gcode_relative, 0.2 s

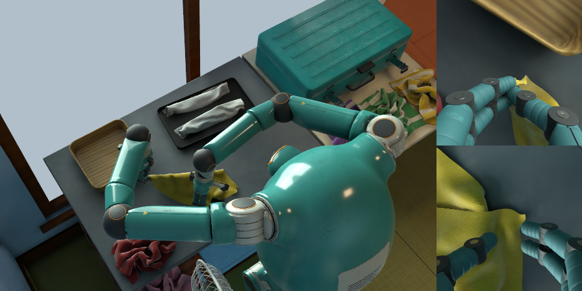R 294 208 829, -1 3 -100, -65 76 3, 25, tips 0 -22 145, 12 21 146, -12 21 146. L 446 346 875, -1 3 -100, 49 -87 -3, 0, tips 0 5 146, 12 -1 146, -12 -3 148. Base. Camera -393 620 2466, 43 -29 -85, -53 -85 2

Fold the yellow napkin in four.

T1 G91 G1 X3.9 Y5.1 Z-11.2 A0.0 B0.2 C0.4 S13.7
T1 M100 (thumb) 0.0 7.9 -3.1
T1 M100 (index) 0.0 -6.3 -2.1
T1 M100 (middle) 0.0 -6.3 -2.1
